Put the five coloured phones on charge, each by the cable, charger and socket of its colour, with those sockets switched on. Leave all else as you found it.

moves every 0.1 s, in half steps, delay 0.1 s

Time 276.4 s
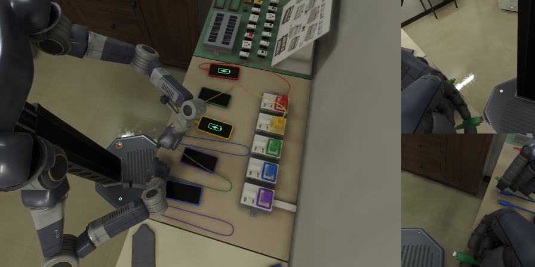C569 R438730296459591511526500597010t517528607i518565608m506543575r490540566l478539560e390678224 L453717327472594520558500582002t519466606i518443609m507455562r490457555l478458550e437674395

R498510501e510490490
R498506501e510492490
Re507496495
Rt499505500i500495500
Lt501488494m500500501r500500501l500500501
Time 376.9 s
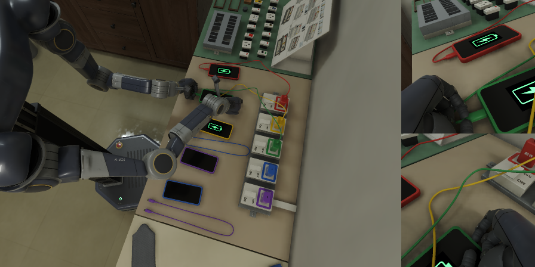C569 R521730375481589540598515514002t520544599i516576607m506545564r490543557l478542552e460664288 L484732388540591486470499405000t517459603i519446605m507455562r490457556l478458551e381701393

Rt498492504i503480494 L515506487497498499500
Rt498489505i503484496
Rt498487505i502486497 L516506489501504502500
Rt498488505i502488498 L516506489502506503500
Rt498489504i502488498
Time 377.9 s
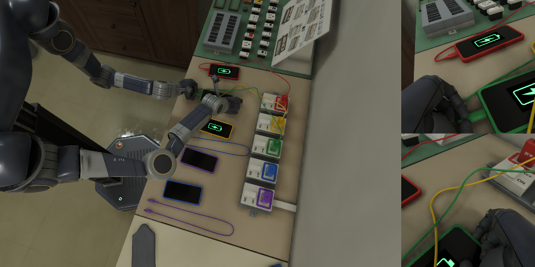C569 R520730376481589541598515514017t519530603i515581608m506544565r490542558l478541553e460664288 L484732388540591488473500404000t517458603i519446605m507455562r490457556l478458551e385700396

Rt500511497i505472490r500501499l500501499
Rt500516495i506468487m500501499
Rt500515495i506466486r500501498
Rt500508498m500501498l500500499
Rt499502501i503470488 L515506487500502500500
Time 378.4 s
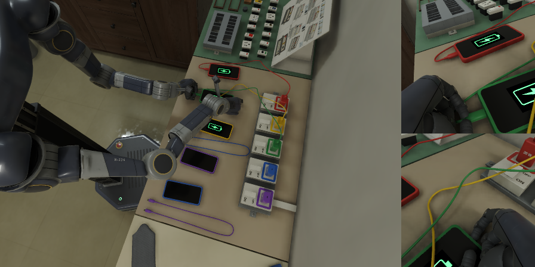C569 R521730375481589540598515513003t520544599i518578608m506545564r490543557l478542552e460664288 L484732388540591488473499404000t517458603i519446605m507455562r490457556l478458551e384700396

Rt499499502i503471489 L515508487497500499500
Rt498495503i502474491 L517508486497500499500
Rt498491504i502478494 L519508485497500499500
Rt498487505i503482496
R463520516t498487505i502485497 L520508486501506502500
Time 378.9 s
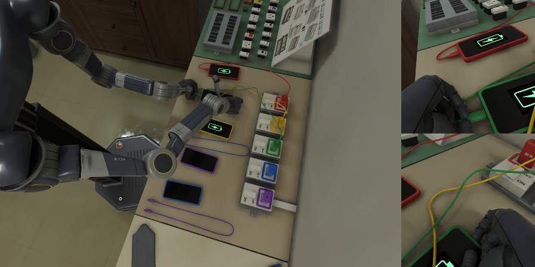C569 R521730376481589540598515514006t519540601i516578608m506545563r490543556l478541551e460664288 L484732388541590489477498403000t517458603i519446604m507455562r490457556l478458551e386700396

R463522516t498488505i502486498 L520506486502506503500
Rt499490504i502486498 L520506486502506503500
R465524517i502486499m500500501l501500501
Rt499494503m500499502r500499501 L518508487497506499500
Rt499498502i503482498r500499502l501500502
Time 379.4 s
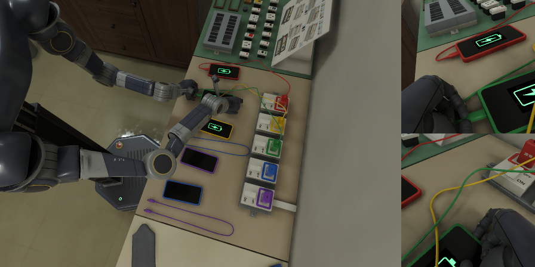C569 R520730376481589541598515513019t519529604i515583608m506545564r490543557l478541552e460664288 L485732387540591489476499403000t517458603i519446604m507455562r490457556l478458551e387699397

Rt499503500i503477495m500499502
Rt500510497i505470491m500500501 L516508489500504500500
Rt501518493i507464485r500501499
Rt501517494i507463485m500501499l500500499
Rt501510497m500501498r499501498l500500498
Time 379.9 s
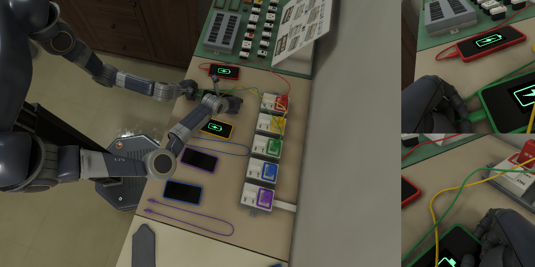C569 R520730376481590540598515513005t520543599i515581607m506544565r490543557l479541553e460664288 L485732387541591490476499403000t517458603i519446604m507455562r490457556l478458551e387700397

Rt499503501i506466487
R466520514t499500502i506466488 L515506490
R467520513t499498501i506468489m500500499r500500499 L513506491
R472520512t498494502i504471491 L509506492
R475518510t497490504i501475494 L505506494
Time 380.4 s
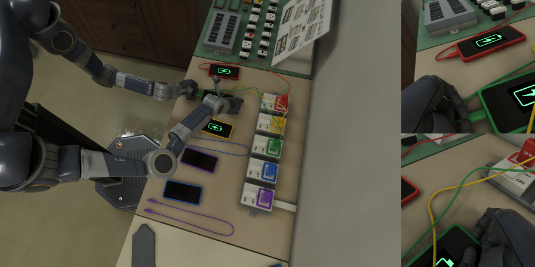C569 R521731375481590540598515513002t521546599i521580607m506545563r490543556l478541551e460664288 L485732387541591489476499403000t517458603i519446604m507455562r490457556l478458551e386700397

R476516512t497487506i497481496l500501500 L503506493
R479516508t498487506i500486498 L499506496
R479518505t498488506i501490499 L499508496
R481516504t498489505i501492499 L499508498
Ri501493499m500500501r500500501l501499501
